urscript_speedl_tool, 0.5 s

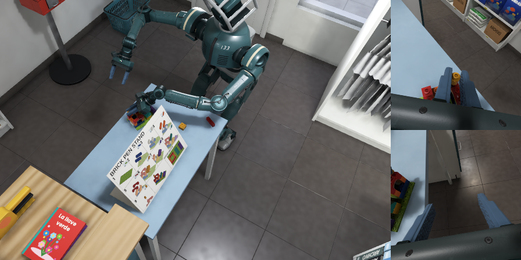R -363 1331 1174, -32 70 -64, -89 0 45, 72. L -279 1353 970, -79 57 -20, -24 1 97, 14. Base. Camera 1447, 4 84 54, 100 -5 0

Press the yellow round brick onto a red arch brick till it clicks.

speedl(in_tool([0.000, 0.000, 0.000, 0.00, 0.00, 0.00]), a=5) # right
rq_move(87) # right
speedl(in_tool([-0.003, 0.001, 0.003, 0.00, 0.00, 0.00]), a=5) # left
rq_move(236) # left
set_base([0.000, 0.000, 0.000])
